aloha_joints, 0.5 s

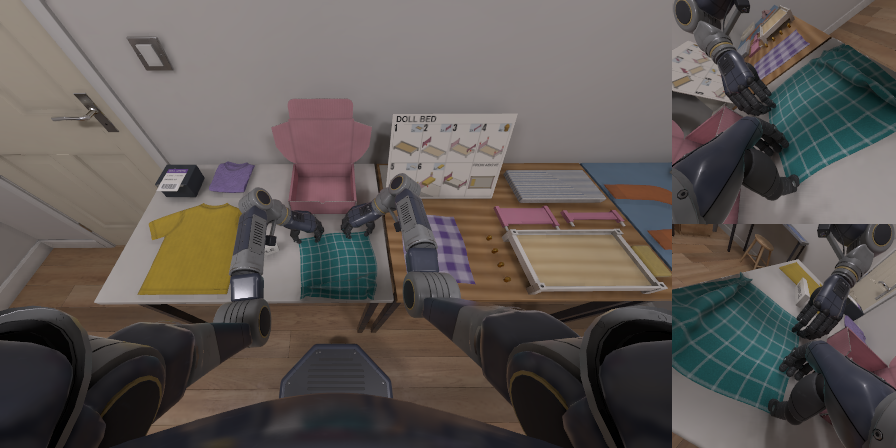R joints -5 38 6 47 34 -89 -97, 525 -76 796, 0 2 -100, -9 100 2, 44, tips 15 17 124, 21 76 126, 4 76 125, -12 77 121, -28 79 109. L joints -9 27 15 64 31 -87 -86, 503 97 796, 0 -2 -100, -17 99 -2, 44, tips 15 -18 125, 21 -76 126, 4 -77 125, -12 -77 121, -27 -79 109. Torso joints 637. Base. Head 0 56. Camera 105 0 1486, 56 0 -83, 0 -100 0
[-0.151, 0.470, 0.265, 1.116, 0.548, -1.519, -1.508, 0.45, 0.015, -0.018, 0.125, 0.021, -0.076, 0.126, 0.004, -0.077, 0.125, -0.012, -0.077, 0.121, -0.027, -0.079, 0.109, -0.088, 0.661, 0.113, 0.823, 0.598, -1.552, -1.692, 0.46, 0.015, 0.017, 0.124, 0.021, 0.076, 0.126, 0.004, 0.076, 0.125, -0.012, 0.077, 0.121, -0.028, 0.079, 0.109, 0.637, 0.000, 0.000, 0.000, 0.000, 0.978]

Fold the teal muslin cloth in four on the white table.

[-0.150, 0.471, 0.265, 1.105, 0.547, -1.512, -1.512, 0.46, 0.015, -0.018, 0.125, 0.021, -0.074, 0.125, 0.004, -0.076, 0.125, -0.012, -0.075, 0.121, -0.027, -0.077, 0.109, -0.087, 0.663, 0.113, 0.806, 0.598, -1.541, -1.700, 0.46, 0.015, 0.018, 0.125, 0.021, 0.076, 0.125, 0.004, 0.077, 0.125, -0.012, 0.075, 0.121, -0.028, 0.078, 0.109, 0.637, 0.000, 0.000, 0.000, 0.000, 0.978]
